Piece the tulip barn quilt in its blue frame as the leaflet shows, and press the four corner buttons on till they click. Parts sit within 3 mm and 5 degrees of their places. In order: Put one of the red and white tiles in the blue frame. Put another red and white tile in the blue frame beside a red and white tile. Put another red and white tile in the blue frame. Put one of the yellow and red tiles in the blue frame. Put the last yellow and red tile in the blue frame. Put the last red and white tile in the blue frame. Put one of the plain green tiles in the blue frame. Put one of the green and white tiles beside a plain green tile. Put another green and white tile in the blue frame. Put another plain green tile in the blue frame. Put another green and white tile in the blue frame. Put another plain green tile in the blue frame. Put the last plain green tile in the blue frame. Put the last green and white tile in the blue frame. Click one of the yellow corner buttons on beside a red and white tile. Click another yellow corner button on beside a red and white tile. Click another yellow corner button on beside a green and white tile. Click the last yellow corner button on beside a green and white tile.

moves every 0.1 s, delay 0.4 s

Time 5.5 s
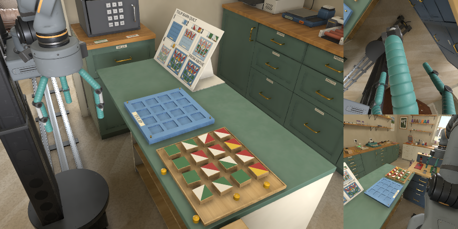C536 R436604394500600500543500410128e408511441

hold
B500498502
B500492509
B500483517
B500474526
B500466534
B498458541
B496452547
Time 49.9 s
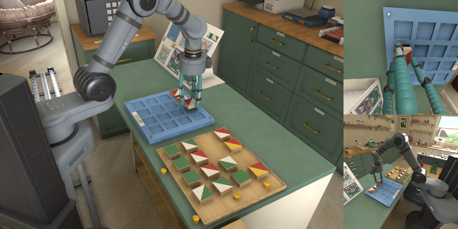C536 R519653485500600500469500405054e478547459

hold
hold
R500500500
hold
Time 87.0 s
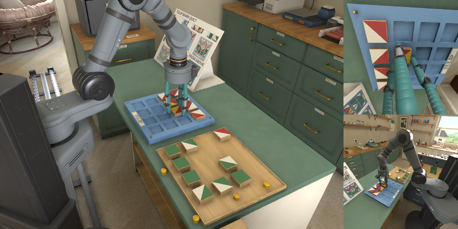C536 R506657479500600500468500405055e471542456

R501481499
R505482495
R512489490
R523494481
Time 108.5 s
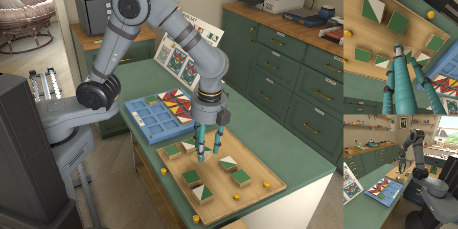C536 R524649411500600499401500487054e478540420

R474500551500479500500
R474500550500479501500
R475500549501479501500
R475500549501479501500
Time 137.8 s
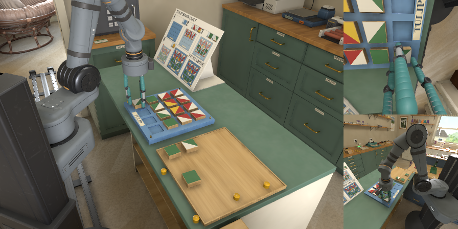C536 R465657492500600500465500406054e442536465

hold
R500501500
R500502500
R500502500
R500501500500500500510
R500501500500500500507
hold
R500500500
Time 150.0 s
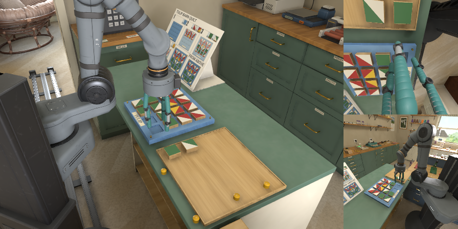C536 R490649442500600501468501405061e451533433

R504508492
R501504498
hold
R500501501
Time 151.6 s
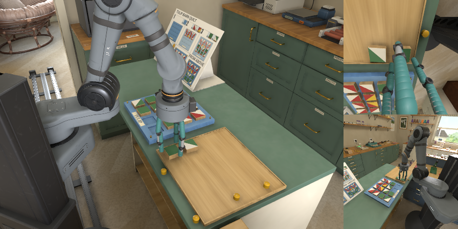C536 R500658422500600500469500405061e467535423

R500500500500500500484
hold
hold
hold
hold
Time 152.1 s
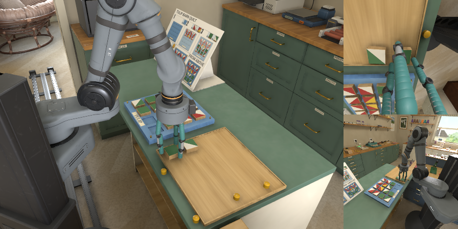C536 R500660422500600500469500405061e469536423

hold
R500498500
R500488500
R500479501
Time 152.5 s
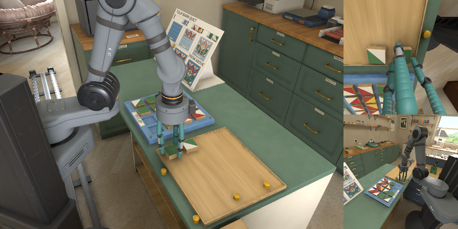C536 R500660422500600500469500405054e469536423

R497480506
R493485513
R489489524
R483492535
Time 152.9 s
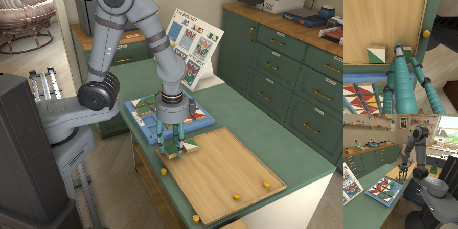C536 R500658422500600500469500405054e467535423

R478495542
R477498545
R477500546
R477501545
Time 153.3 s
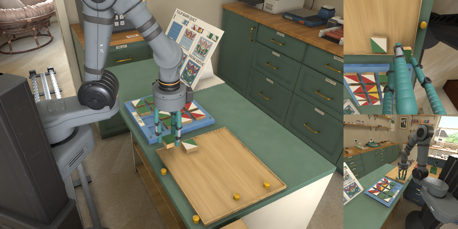C536 R497650428500600500469500405054e457533427

R478502542
R481503538
R487505528
R492506517
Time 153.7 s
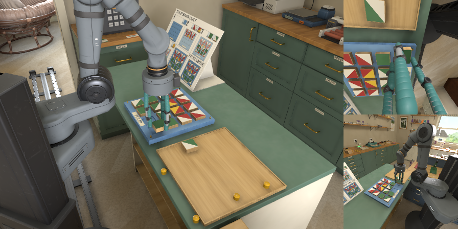C536 R488649447501600499469500405054e448533436

R496505507
R499503502
hold
hold
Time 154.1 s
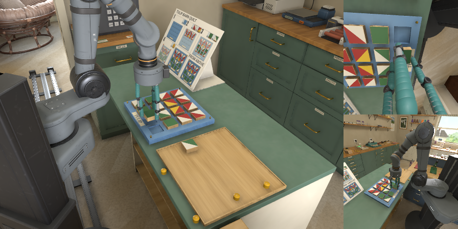C536 R480650463500600499469499405054e445533445

hold
R500507499500502500500
R500512499e508503511
R500510500500501500500e505503511
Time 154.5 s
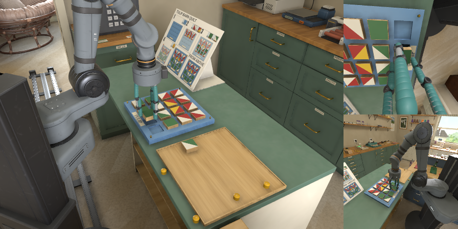C536 R478652465500600500469500405054e446533446

R500506500e502502507
R500504499
R500503500
hold
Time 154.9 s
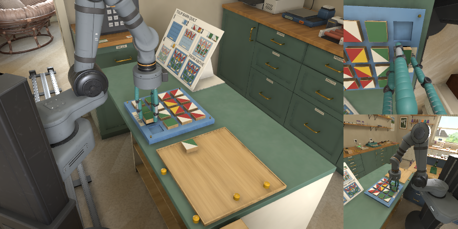C536 R478655465500600500467500406054e448534449

R500501500
hold
hold
hold
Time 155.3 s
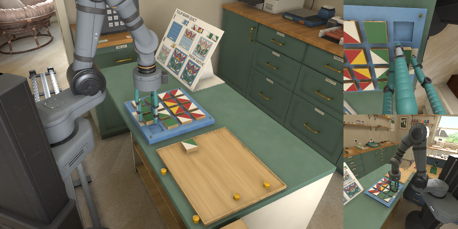C536 R478657465500600500467500406054e449534451

R500501500e498501503
R500502500e498502505
hold
R500500500499500500510
R500500500500500500506
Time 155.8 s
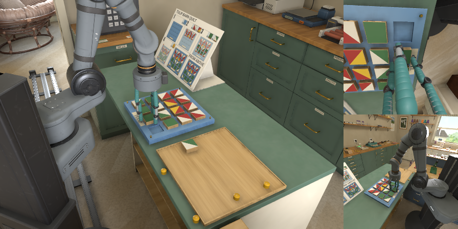C536 R478657465500600500467500406054e449534451

R500500500
hold
R500499500
R500490500
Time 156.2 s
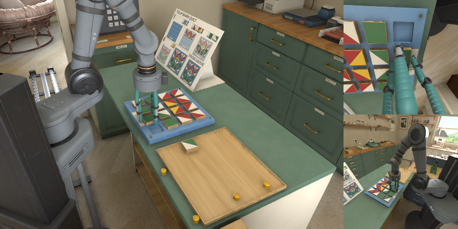C536 R478658465500600500467500406058e449535452

R501481499e480496496
R505482495e484498498
R510489490499501500500e496500497
R521494481e510501493
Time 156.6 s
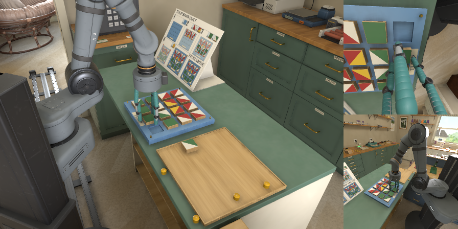C536 R478658465500600500467500406060e448535452

R531496471e520501489
R536497465500501500500
R538499463500502500500
R539500463
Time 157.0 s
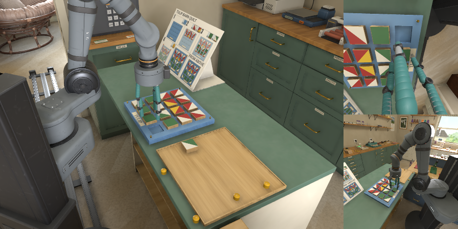C536 R482650462500600500466500406060e443534450

R540502463500501500500
R537504465
R532506468499501499500
R523509477
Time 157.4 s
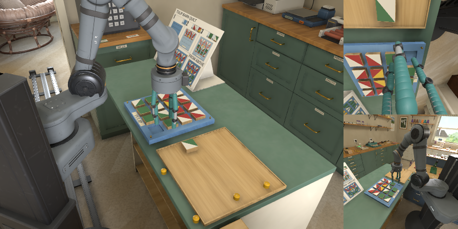C536 R498649447500600500465500406060e454535444

R514510487500501499500
R507508494
R502504498
hold
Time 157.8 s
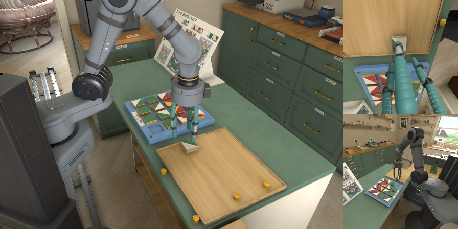C536 R513651432499600500463500407060e468538435

R499501501
hold
hold
hold
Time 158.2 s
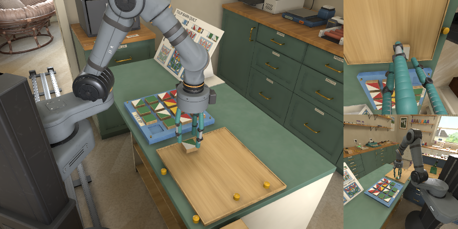C536 R515654429499600500463500407060e474540433

R500503500
R500507500
R501510500
R500511501
R500508500
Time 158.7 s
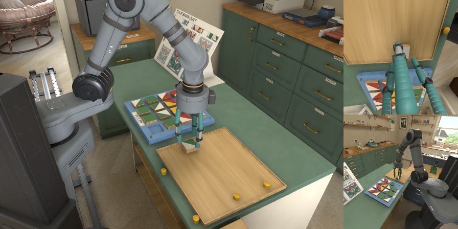C536 R515655430500600500463500407060e473540433

R500504500
hold
hold
R500500500500500500484
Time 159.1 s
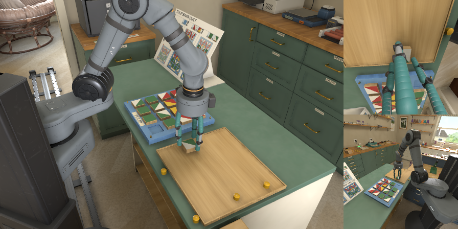C536 R515659430500600500463500407060e476542433

hold
hold
hold
hold
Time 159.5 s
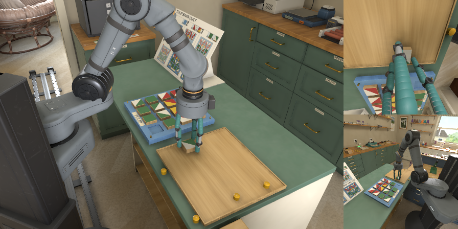C536 R515660430500600500463500407060e477542433

hold
R500498500
R500488500
R499479500
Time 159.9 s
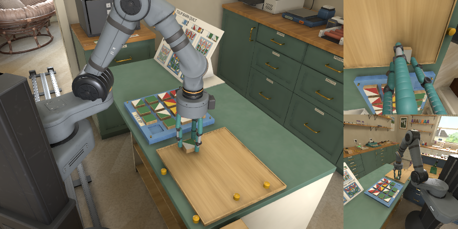C536 R515660430500600500463500407054e477542433

R495479504
R489485509500499500500
R478489516500498500500
R468492522500498500500
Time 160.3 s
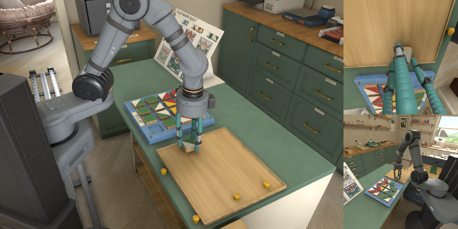C536 R516657430500600500463500407054e475541433

R461495528499498501500
R459499530499498501500
R461502528500498501500
R465503525501498501500
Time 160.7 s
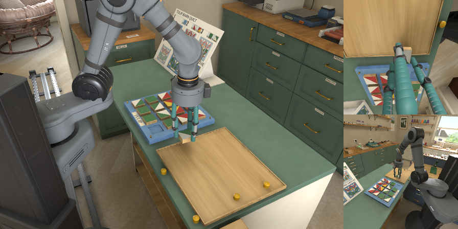C536 R510650434500600500464501407054e466537435

R475505518
R485506511500499501500
R494505505e497502507
R498504501e499502506
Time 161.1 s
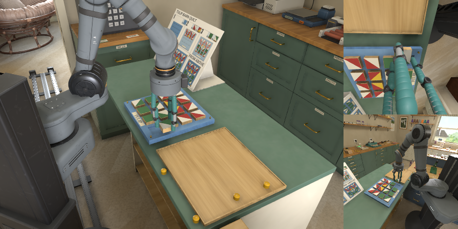C536 R493649446501600500467500406054e451534443

R499502500e500502503
Re499501502
hold
hold
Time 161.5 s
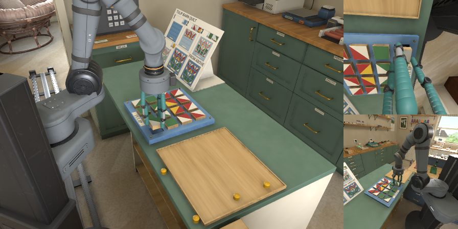C536 R485652452500600500469500405054e447534446

hold
R499506500500499500500
R499512500500498500500
R499511500e505505505
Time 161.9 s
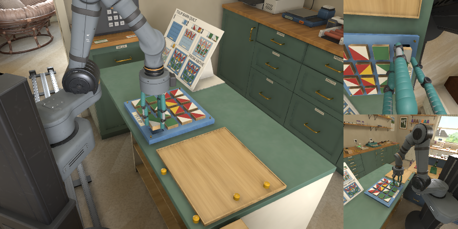C536 R485652452500600500469500405054e447535447

R500506501
R499503500
R501502500
R501502500
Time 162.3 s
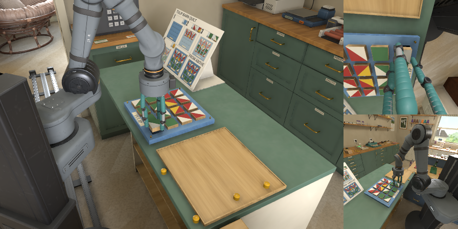C536 R485655452500600500470500405054e449535448

R500502500
hold
hold
hold
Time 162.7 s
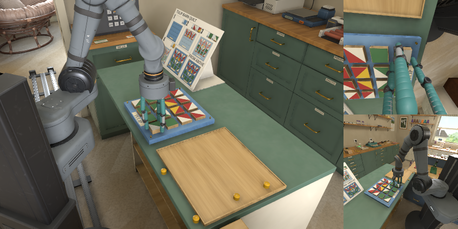C536 R485657452500600500470500405054e449536449

R500501500
hold
R500501500
R500501500500500500510
R500501500500500500507
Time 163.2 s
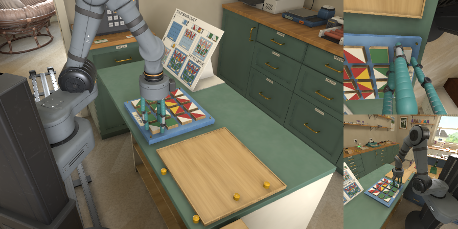C536 R485657452500600500470500405054e450536449

hold
hold
R500498500
R500489500
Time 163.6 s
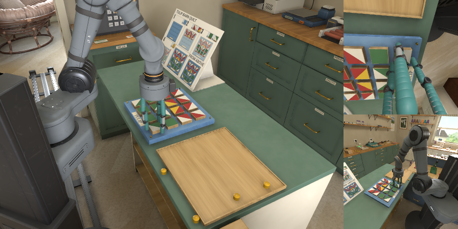C536 R485658452500600500470500405054e450537449

R500481499
R502483494500499500500
R505489486500499500467
R510493473500498500500
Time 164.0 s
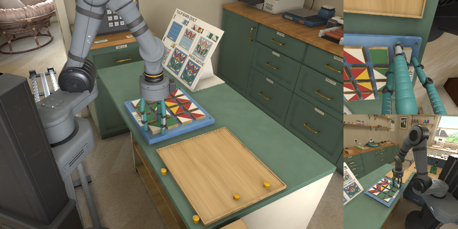C536 R485657452500600500470500405061e450537449

R513495461500497500500
R515497453500497500500
R517499449500497501500
R517500448499497501500
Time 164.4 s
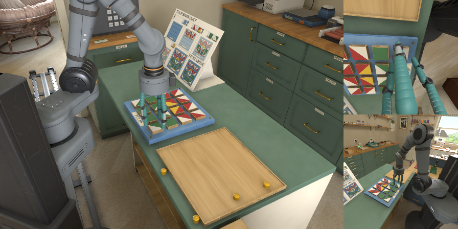C536 R486651449500600500471500404061e445535447

R517500449499497500500
R517500449499497499500
R516500448499496500500
R516501449499496500500
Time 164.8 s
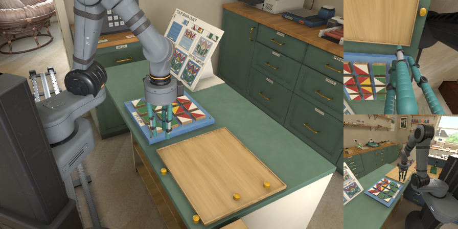C536 R492649429500600501476501403033e451534438

R517501449500497500500
R517500449500497500500
R517500449499497499500
R517501449499497499500
